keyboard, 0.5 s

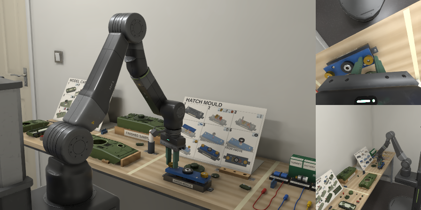R 71 529 1242, 1 100 0, -58 1 81, 34. Base. Camera 593, 1 22 97, 100 -2 0

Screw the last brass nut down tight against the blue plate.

> q59
